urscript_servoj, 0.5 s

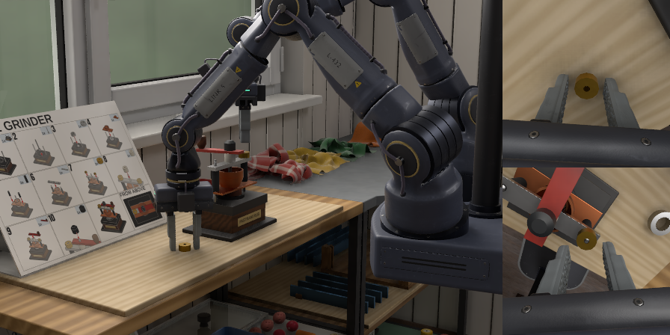R joints -55 48 -44 79 13 70 167, 491 -7 209, 0 0 -100, 47 -89 0, 33. L joints -22 54 -38 90 15 42 112, 521 224 26, 0 0 -100, -81 -59 0, 36. Torso joints 507. Base. Camera -208 1578 520, 39 -90 -22, -92 -40 0
servoj([-0.9636, 0.8452, -0.7695, 1.3831, 0.2348, 1.2162, 2.9172]) # right
rq_move(178) # right
servoj([-0.3803, 0.9373, -0.6637, 1.5760, 0.2569, 0.7394, 1.9587]) # left
rq_move(171) # left
set_torso([0.507])
set_base([0.000, 0.000, 0.0000])

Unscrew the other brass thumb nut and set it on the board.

servoj([-0.9770, 0.8760, -0.8050, 1.4026, 0.2793, 1.1888, 2.8859]) # right
servoj([-0.3822, 0.9378, -0.6640, 1.5743, 0.2570, 0.7415, 1.9607]) # left
set_base([0.000, 0.000, 0.0004])
